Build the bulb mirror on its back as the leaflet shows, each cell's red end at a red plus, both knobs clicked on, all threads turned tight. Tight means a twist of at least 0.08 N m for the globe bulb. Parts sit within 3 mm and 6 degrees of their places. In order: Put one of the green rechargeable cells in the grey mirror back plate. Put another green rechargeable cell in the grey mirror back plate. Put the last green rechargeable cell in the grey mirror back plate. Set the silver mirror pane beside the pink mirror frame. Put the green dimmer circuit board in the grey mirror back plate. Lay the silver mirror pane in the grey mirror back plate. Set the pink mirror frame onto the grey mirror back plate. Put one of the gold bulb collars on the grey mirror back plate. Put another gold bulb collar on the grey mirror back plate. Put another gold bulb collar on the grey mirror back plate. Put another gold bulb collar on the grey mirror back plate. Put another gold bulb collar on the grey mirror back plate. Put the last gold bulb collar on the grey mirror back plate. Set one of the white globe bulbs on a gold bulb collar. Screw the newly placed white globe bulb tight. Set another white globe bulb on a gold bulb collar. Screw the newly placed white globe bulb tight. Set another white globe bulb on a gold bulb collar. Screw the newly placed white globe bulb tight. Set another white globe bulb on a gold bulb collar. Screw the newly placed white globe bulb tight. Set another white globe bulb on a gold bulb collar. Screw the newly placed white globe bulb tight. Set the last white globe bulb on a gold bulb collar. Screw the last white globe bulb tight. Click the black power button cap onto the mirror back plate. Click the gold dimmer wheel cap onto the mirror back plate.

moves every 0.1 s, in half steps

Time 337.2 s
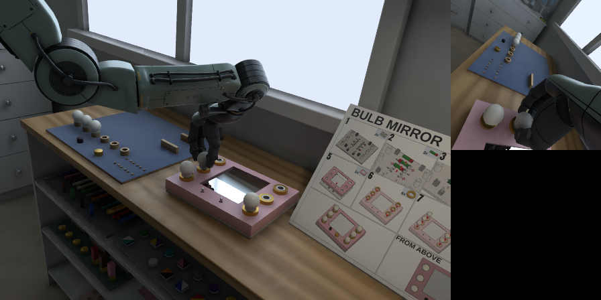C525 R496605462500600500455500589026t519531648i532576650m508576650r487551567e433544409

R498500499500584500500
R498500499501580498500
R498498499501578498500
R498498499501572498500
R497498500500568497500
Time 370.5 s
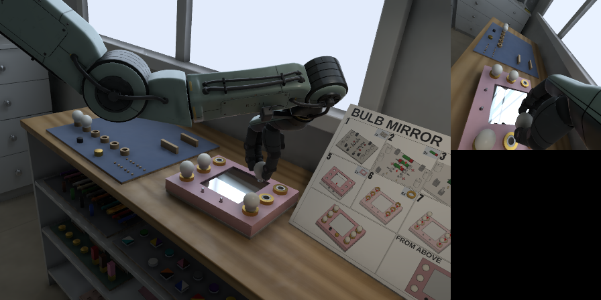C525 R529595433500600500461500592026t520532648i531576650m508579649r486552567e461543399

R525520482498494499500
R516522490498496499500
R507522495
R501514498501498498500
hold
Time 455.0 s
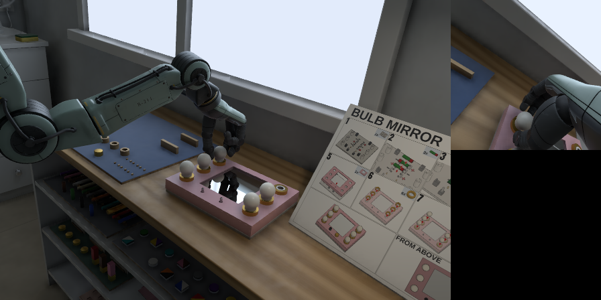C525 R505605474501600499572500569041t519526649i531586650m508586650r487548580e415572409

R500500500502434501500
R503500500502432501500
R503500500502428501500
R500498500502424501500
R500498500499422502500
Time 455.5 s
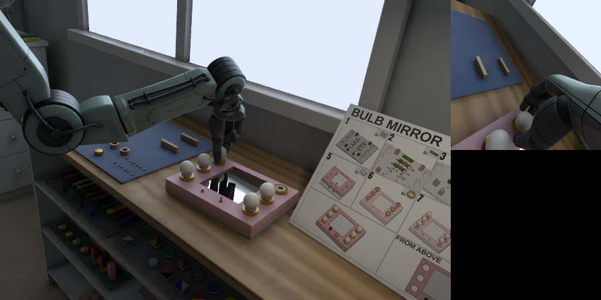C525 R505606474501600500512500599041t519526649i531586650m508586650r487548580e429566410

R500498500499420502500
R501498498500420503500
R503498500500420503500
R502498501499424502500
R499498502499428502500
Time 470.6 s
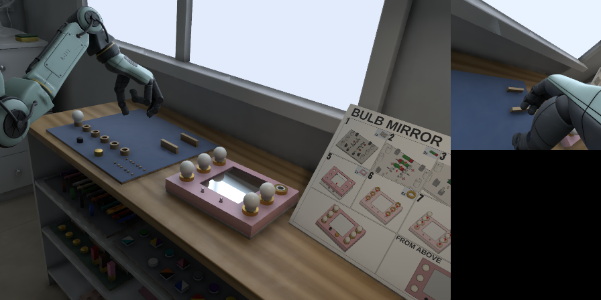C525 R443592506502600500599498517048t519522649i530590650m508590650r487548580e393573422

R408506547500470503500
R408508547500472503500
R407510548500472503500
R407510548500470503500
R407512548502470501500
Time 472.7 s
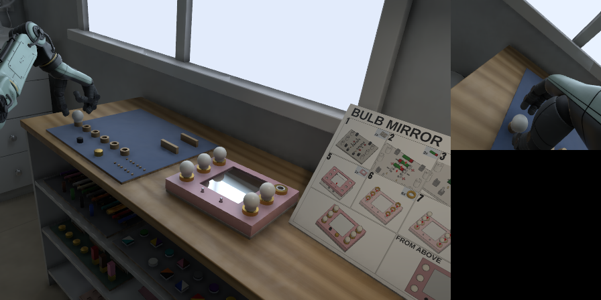C525 R390609536501600499574500567048t519522649i530590650m508590650r487548580e379571429

R501526498
R501514498
hold
hold
Rt500502500i500498500m500498500
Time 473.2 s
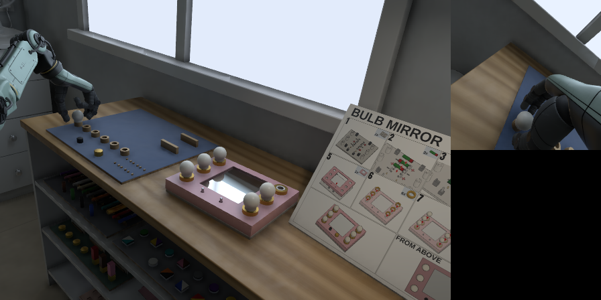C525 R390612536501600500574500567048t519522649i530590650m508590650r487548580e379571428

Rt500505500i500495500m500495500
Ri500495500
Rt500505500i500494500m500495500
Rt500504500i500494500m500495500
Rt500504500i500494500m500495500
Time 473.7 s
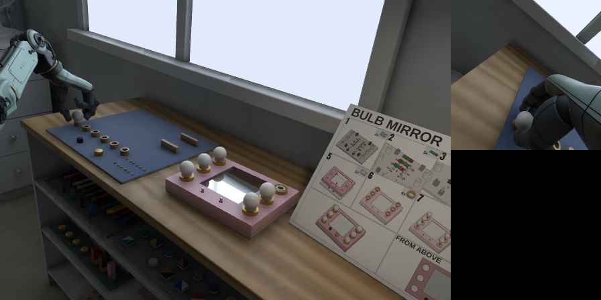C525 R390612536501600500574500567033t519529649i530581650m508582650r487548580e379571428

Rt500504500i500494500m500495500
Rt500504500i500494500m500495500
Rt500501500i500497500m500495500
Rm500499500
Rt501507499i500496499m500498499r500500499
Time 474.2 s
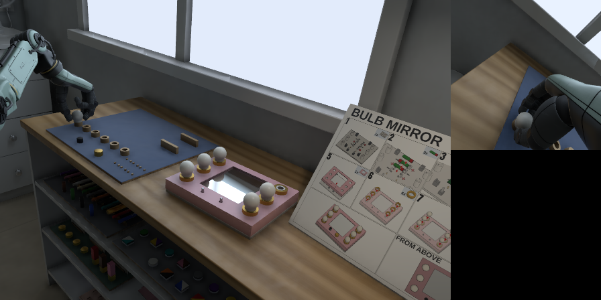C525 R390612536501600500574500567028t519530649i531577651m508578650r487548579e379571428

Rt501513497i499494498m500496498r500500497
Rt501516496i499492497m500494497r500500496
Rt501514496
Rt501514497i499491498m500493498r500500496
hold
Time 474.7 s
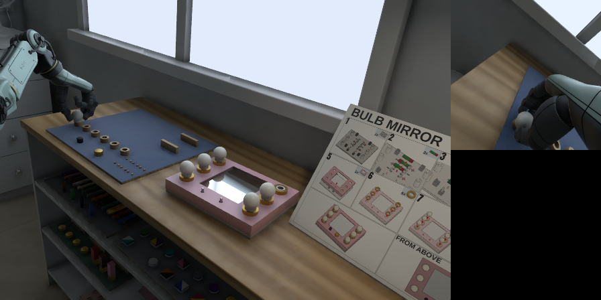C525 R390612536501600500574500567025t519533648i531576650m508577650r487548574e379571428

Rr500500497
R500498500r500501497
R500484500
R501468498t502515496r500501497
R513458490500498500500
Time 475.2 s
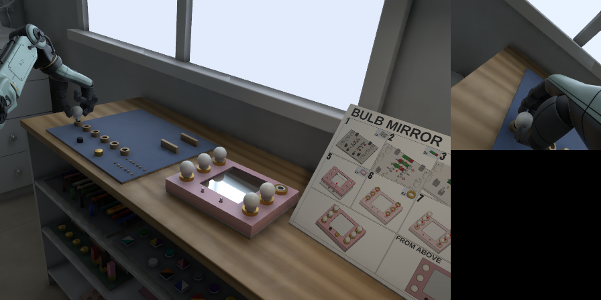C525 R390608536501600500574499567025t519532649i531576650m508577650r487549570e379571429

R531458481499494502500r500501498
R554464469499490502500
R574472457500486500500m500493497r500502499
R584480447500484500500
R588484445500486500500
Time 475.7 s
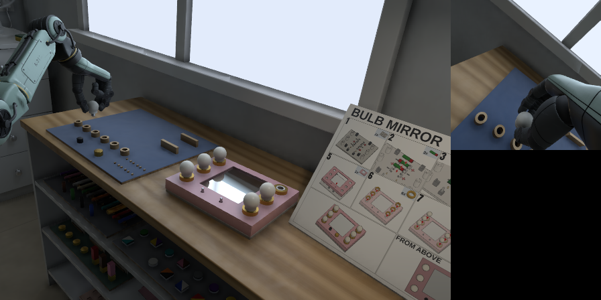C525 R409599525500600500566500575025t520532649i531576650m508577650r487551568e385574420

R590486446498486499500
R590490446498484499500
R591492445500484500500
R591492445500486500500
R589492444498486499500
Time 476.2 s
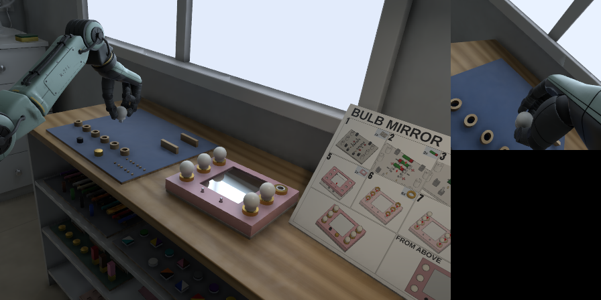C525 R434597509500600500553500585025t520532649i531576650m508577650r487552568e391576410

R591492445498486499500
R591496445498486499500
R591496445500484500500
R591496445500484500500
R591496445498486499500
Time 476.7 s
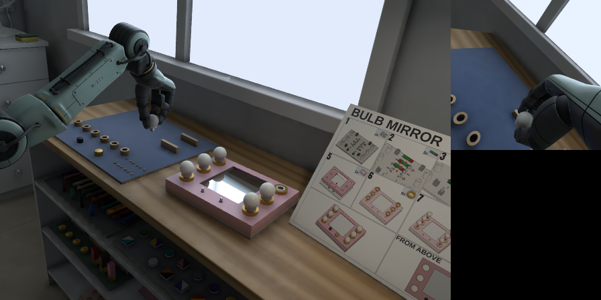C525 R460595493500600500540500592025t520532649i531576650m508577650r487552568e398576408

R591496445498486499500
R590496446498484499500
R590498446498484499500
R591498445498486499500
R589498444500486500500
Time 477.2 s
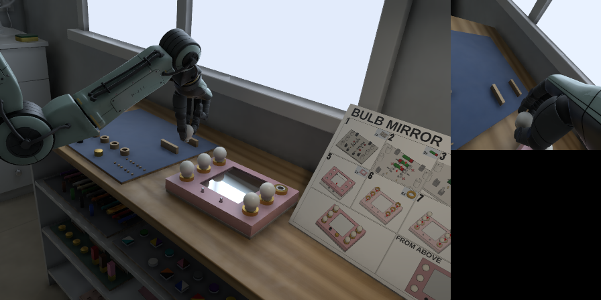C525 R485595478500600500525500597025t520532649i531576650m508577650r487552568e412573409

R591498445500486500500
R591500445498486499500
R591500445498484499500
R589500444498484499500
R591500445498486499500
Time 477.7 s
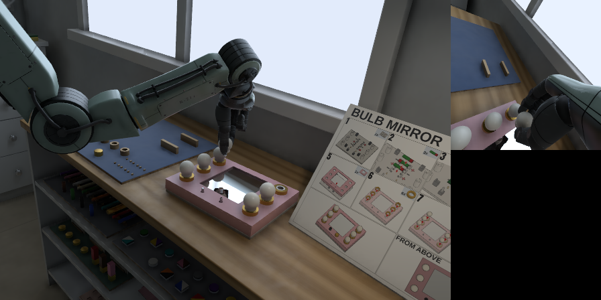C525 R510595462500600500510500599025t520532649i531576650m508577650r487552568e432564408

R591502445500486500500
R588502445500486500500
R583502449500486497500
R576502454500486497500
R567504459498490499500
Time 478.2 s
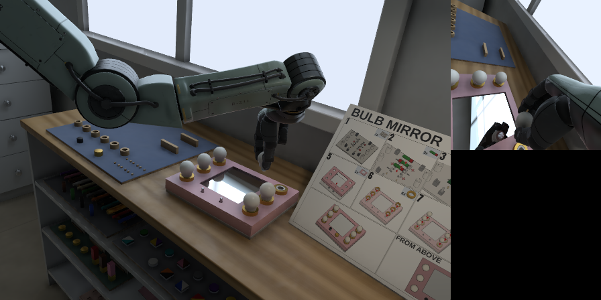C525 R534596448500600500496500600025t520532649i531576650m508577650r487552568e454549404

R556506466498492499500
R548510472500492497500
R531520481500494497500
R513528490
R504520498
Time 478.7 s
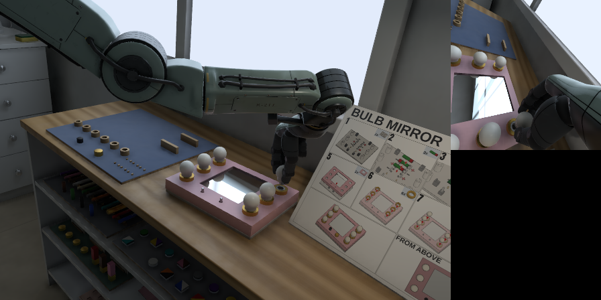C525 R543601442500600500491500600025t520532649i531576650m508577650r487552568e465536402

hold
hold
hold
R497506500
R496512502502500501500
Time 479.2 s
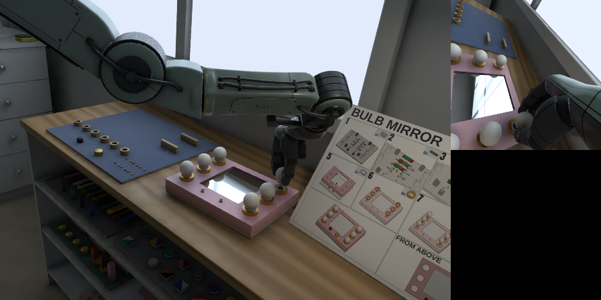C525 R542602442501600500491500600025t520532649i531576650m508577650r487552568e465536402

R497514503
R500512500
R500510500
R500508500
hold
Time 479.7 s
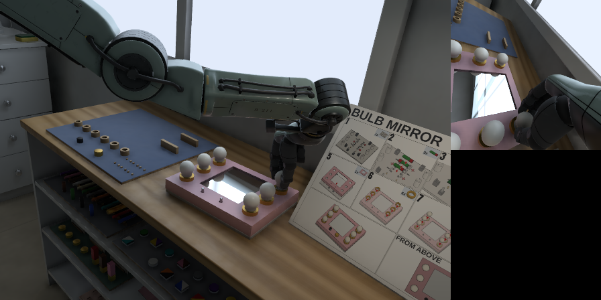C525 R542604443500600500491500600024t520532648i531575650m508577649r487552568e466536402

hold
R500506500499518502500
R500506500499538502500
R499504502500544500500
R499506502500544500500
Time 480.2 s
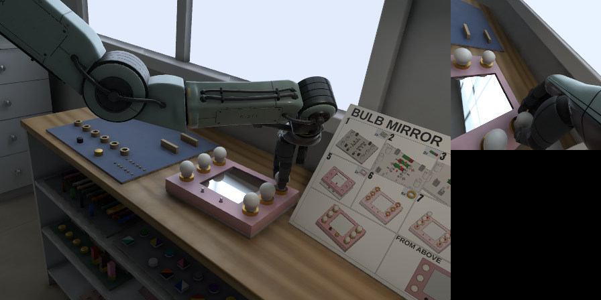C525 R542604443500600500518500598024t520532648i531575650m508577649r487552568e459545401

R499506502500554500500
R499506502500564500500
R497506500500568500500
R498506499500568500500
R500504500498566499500
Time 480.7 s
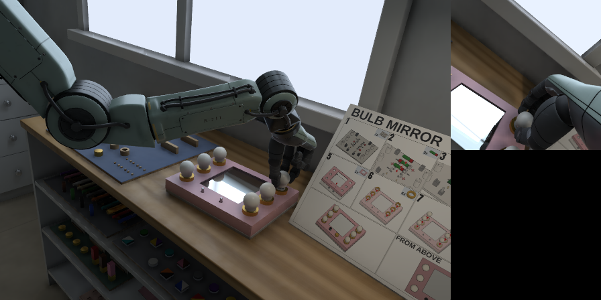C525 R543605443499600501571500570024t519533648i531575650m508577649r487552568e443559402

R497504500498564499500t503515497
R497504500500564500500
R499504502500564500500
R497504500497562500500
R497504500497562500500
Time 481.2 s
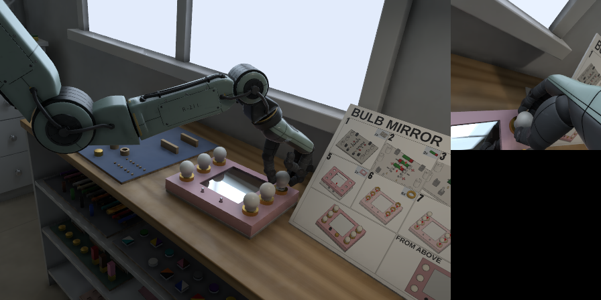C525 R543605443500600500598500517024t520533649i531575650m508577649r487552568e434564406

R499504502498564499500
R497504500500564500500
R497504500499566502500
R499504502497568500500
R499504502497570500500
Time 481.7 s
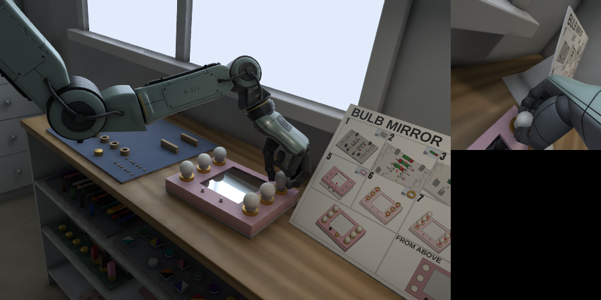C525 R543605443500600501590500455024t520533649i531576650m508577649r487552568e435561415

R499504502499572502500
R499504502499574502500
R497504500499568502500
R497504500499558502500
R499504502499552502500
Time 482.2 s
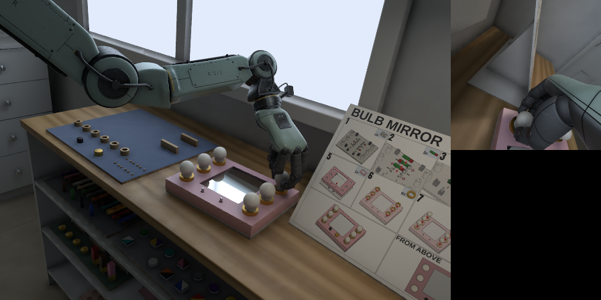C525 R543605443500600501546501411024t521533649i531576650m508577649r487552568e447548426

R499504502499550502500t501513496i498491497m500494498
R497500500499536502500t501506499i499496499m500497500
R497496500t501500500i500501500m500499500
R497494500t500499500m500501500
hold
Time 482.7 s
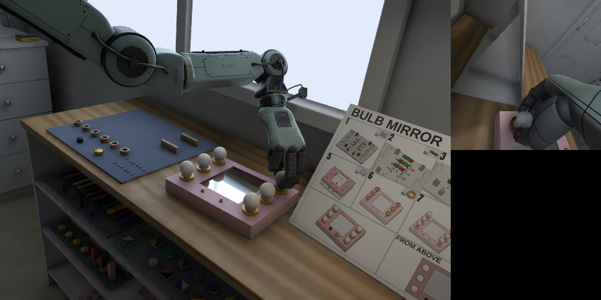C525 R542604442500600500527500404028t521531649i532578651m508579650r487552568e455539430

Rt499500500i500500499m500501499
Rt499499500i500501500m500501500
Rt499495500i499505500m500505500r500499501
Rt499498500i499503500m500503500r500499503
Rt500496500i499507499m500505500r500498505
Rt500498500i500504500r500499506
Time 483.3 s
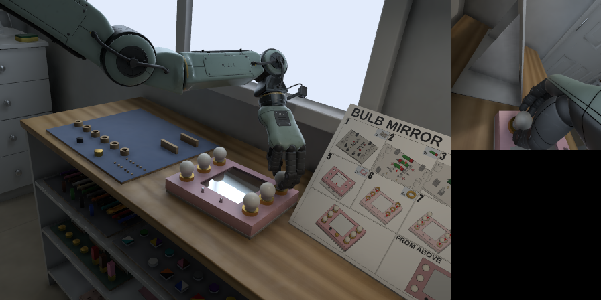C525 R542604443500600500527500404038t520527649i531584650m508584650r487550572e455538430

Rt500499500i500503500r500499507
Rt499500500r500499506
hold
R500500500500494500500r500499502
R500500500500474500500r500500501
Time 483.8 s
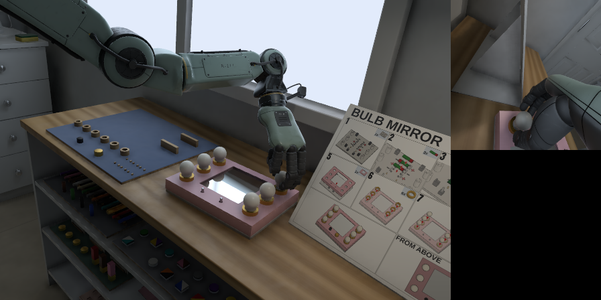C525 R542604443499600500532500405040t519527649i531586650m508586650r487548579e454539430

R500500500500456500500
R498500499500450500500
R498500499501444498500
R500500500501436498500
R500500500501430498500
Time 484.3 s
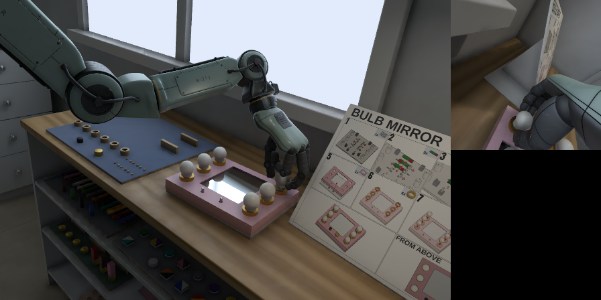C525 R542604443499600500577500436040t519527649i531586650m508586650r487548579e441555421

R500500500501430498500
R498502499501432498500
R501502498501432498500
R501500498502434501500
R500500500502436501500
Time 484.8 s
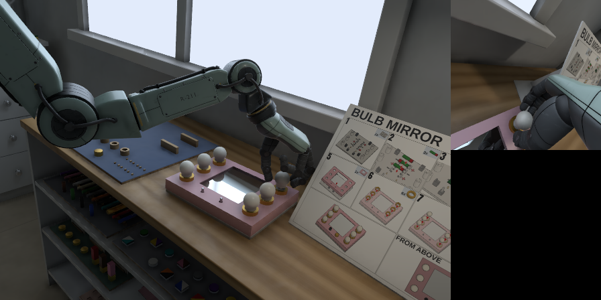C525 R542604442499600499600501497040t519527649i531586650m508586650r487548579e433563411

R500500500503438500500
R500500500503438500500
R500500500503436500500
R501500498503436500500
R501500498502436501500
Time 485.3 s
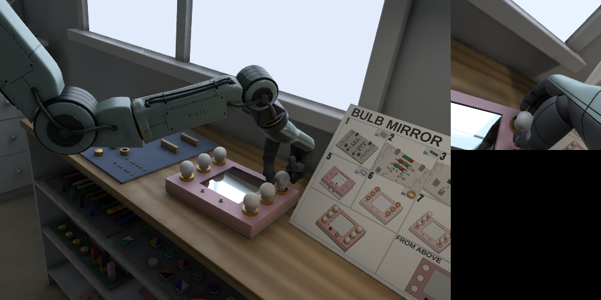C525 R542604442500600499583500556040t519527649i531586650m508586650r487548579e436563404

R502500501502436501500
R502500501503434503500
R500500500503432503500
R501498498502432501500
R500498500502438501500
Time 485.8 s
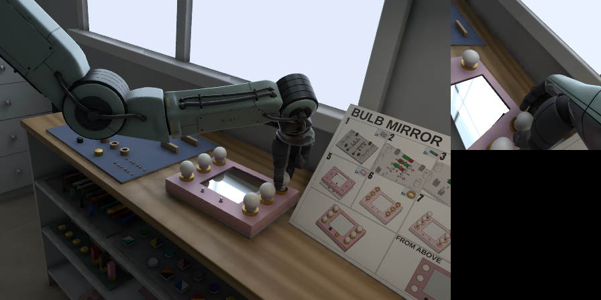C525 R542604442501600500532500595040t519527649i531586650m508586650r487548579e450553401

R500498500500448503500
R500498500500454503500
R500498500502456501500
R500498500502462501500
R500498500499478502500
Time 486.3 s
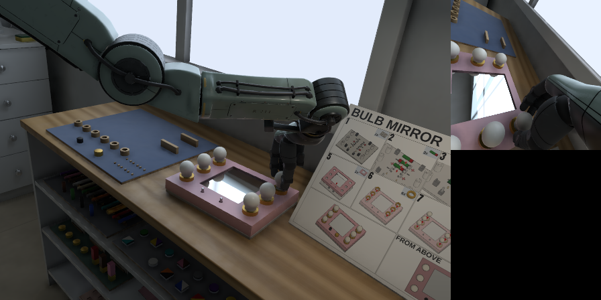C525 R542604442500600500492500600040t519527649i531586650m508586650r487548579e465537401

hold
R497500500500500500500
Rt500503500i500497500m500497500
Rt500506500i500494500m500495500
Ri500494500m500495500
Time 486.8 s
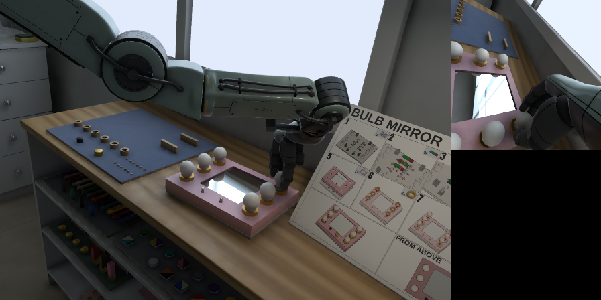C525 R542604442500600500491500600033t519530649i531582650m508582650r487548579e466536402

Rt500505500i500494500m500495500
Rt500499500i500494500m500495500
Ri500494500m500499500
Rt500502499i500498499m500499499
Rt501510498i499498499m500497499r500500499
Rt501515497i499496498m499494498r500500496
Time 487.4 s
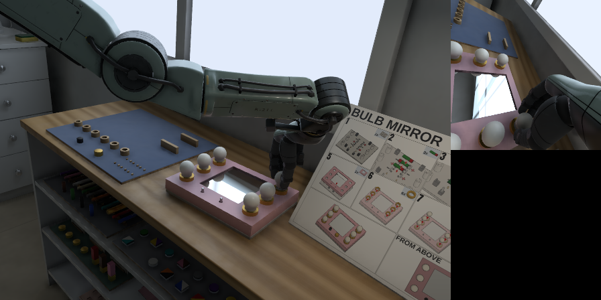C525 R542604443500600500491500600028t519531649i531577650m508579650r487549579e466536402

Rt501513498
R502500501500504500500t501511498r500500496
R502500501500522500500m500495498r500500497
R500498500500538500500t501511497i499495499r500500497
R500498500500544500500t500513497i499494499m500494498r500500497
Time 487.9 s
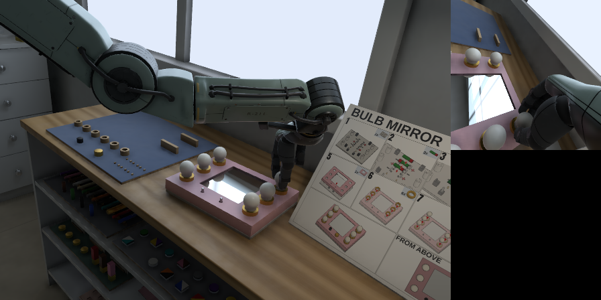C525 R542604442499600500507500600026t520532649i531577650m508579650r487549573e461542401

R502500501500548500500t501515496i499493498m500493497r500501497
R499498502500556500500r500501497
R500498500498564499500r500501497
R500498500498568499500m500493498
R500498500500568497500t501514497r499501498
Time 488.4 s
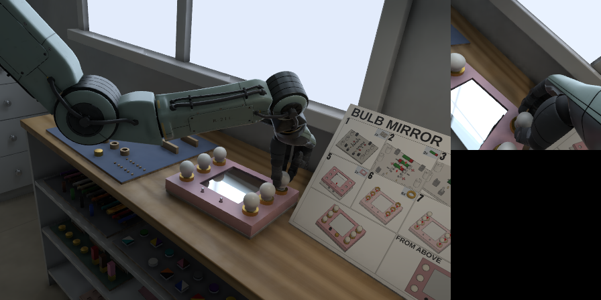C525 R542604443499600500559501580026t520533648i531577650m508579650r487550569e445557401

R500498500501566498500
R500498500500564500500
R500498500498564499500
R500498500498564499500
R500498500500562500500
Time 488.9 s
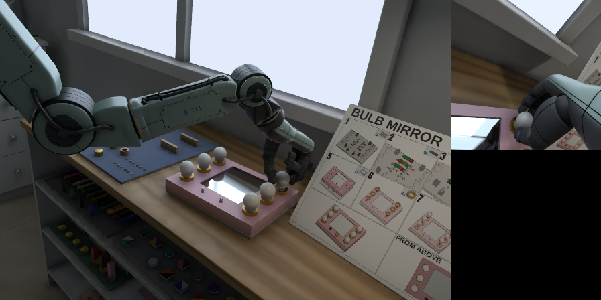C525 R542604443500600500596500530026t520533649i531577650m508579650r486551568e434564406

R498498499499562502500
R498498499497564500500
R498498499498564499500
R498498499500566500500
R498498499499566502500
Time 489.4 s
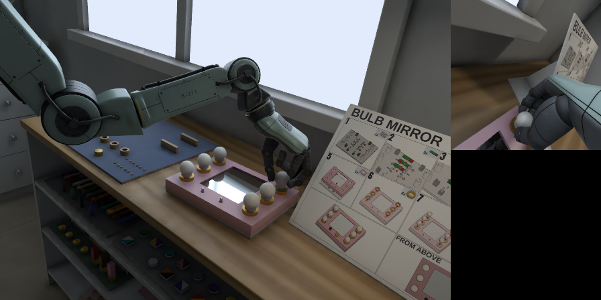C525 R542604443500600501595500468026t520533649i531577650m508579650r486551568e434562414

R498498499499568502500
R498498499499572502500
R498498499499572502500
R498498499497564500500
R497496497499554502500
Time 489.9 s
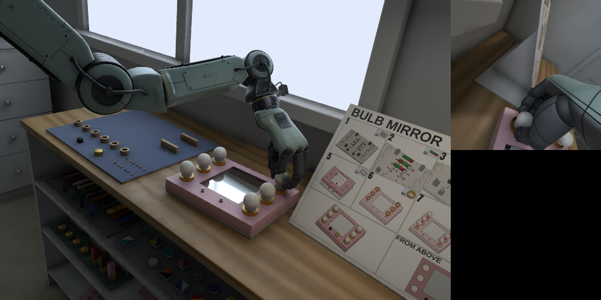C525 R543604443500600500555500416026t520533649i531577650m508579650r486551568e446549425

R497496497499550502500
R497498500499544502500t499509498i499494499m500495498r500501500
R496498499500526500500t499503500i500498500m500499500r500501500
Rt499500500i500501500m500501500r500499500
R496500499t500500499r500499500
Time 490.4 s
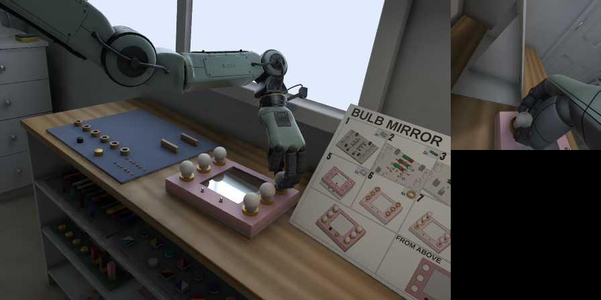C525 R543604443501600500526500403028t521532649i532578650m508580650r486551568e455538430

Rt500500499i499501500m500501500
Ri500501500m500502500
Rt500497500i500503500m500504500
Rt500496500i500504499m500504500
Rt500499500i500501499m500500499
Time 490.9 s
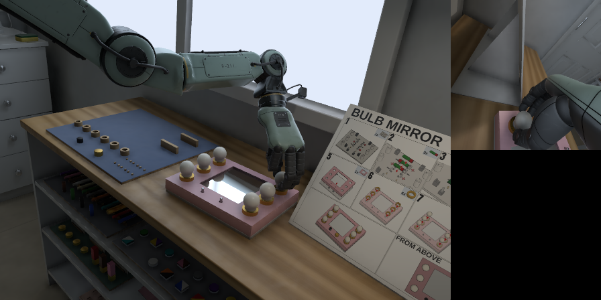C525 R542604442500600500527500404036t521528649i532582650m508584650r486550568e454539430

Rt499498500i500503500m500502500r500499505
Ri499503500m500502500r501498507
Rr501498508
Rr500499507
R500500500502486501500r500500505
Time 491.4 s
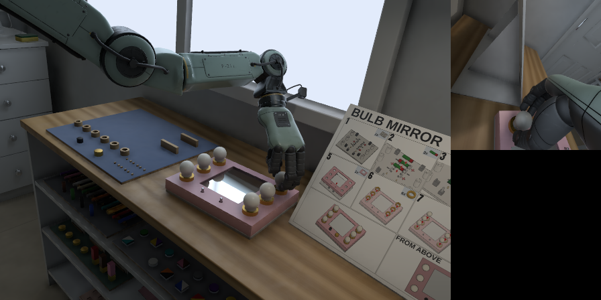C525 R542604443500600500528500404039t520527649i531585650m509585650r487548577e454539430

R500500500500466500500
R500498500500454500500
R500498500500450500500
R500500500500442500500
R500502500501432498500
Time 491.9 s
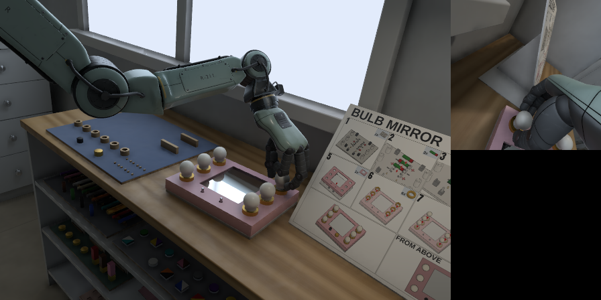C525 R542604443499600500571501429040t520527649i531585650m508585650r487548579e443553423

R501500498501430498500
R498500499501430498500
R500500500501432498500
R500502500501434498500
R501500498503436500500
